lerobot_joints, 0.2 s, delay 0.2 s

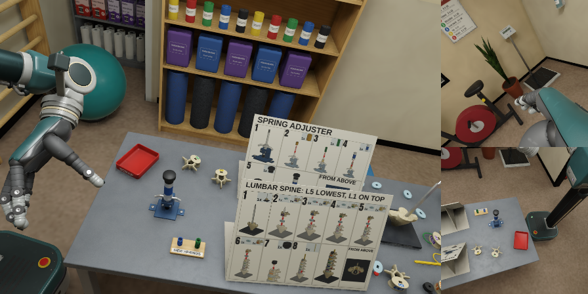R joints 140 2 -135 95 -82 107 35, 557 -125 431, 76 -50 -42, -59 -80 -11, 96, tips 15 -12 123, 21 106 124, 4 106 125, -13 107 122, -28 104 102. Torso joints 666. Base. Camera 804 -362 846, -7 74 -67, 96 24 16
{"j1.pos": 140.1, "j2.pos": 2.3, "j3.pos": -135.2, "j4.pos": 95.1, "j5.pos": -81.7, "j6.pos": 107.1, "j7.pos": 34.8, "grip.pos": 100, "thumb_x.pos": 14.9, "thumb_y.pos": -12.0, "thumb_z.pos": 123.1, "index_x.pos": 21.1, "index_y.pos": 105.6, "index_z.pos": 124.3, "middle_x.pos": 3.9, "middle_y.pos": 106.3, "middle_z.pos": 125.3, "ring_x.pos": -12.6, "ring_y.pos": 106.7, "ring_z.pos": 121.6, "little_x.pos": -28.2, "little_y.pos": 104.3, "little_z.pos": 102.2, "t1.pos": 665.9, "forward.pos": 0.0, "left.pos": 0.0, "turn_left.pos": 0.0}

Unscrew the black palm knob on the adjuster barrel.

{"j1.pos": 140.0, "j2.pos": 2.2, "j3.pos": -135.1, "j4.pos": 94.8, "j5.pos": -81.6, "j6.pos": 107.1, "j7.pos": 34.7, "grip.pos": 100, "thumb_x.pos": 14.9, "thumb_y.pos": -12.0, "thumb_z.pos": 123.1, "index_x.pos": 21.1, "index_y.pos": 105.6, "index_z.pos": 124.3, "middle_x.pos": 3.9, "middle_y.pos": 106.3, "middle_z.pos": 125.3, "ring_x.pos": -12.6, "ring_y.pos": 106.7, "ring_z.pos": 121.6, "little_x.pos": -28.2, "little_y.pos": 104.3, "little_z.pos": 102.2, "t1.pos": 666.0, "forward.pos": 2.5, "left.pos": 0.5, "turn_left.pos": 1.0}
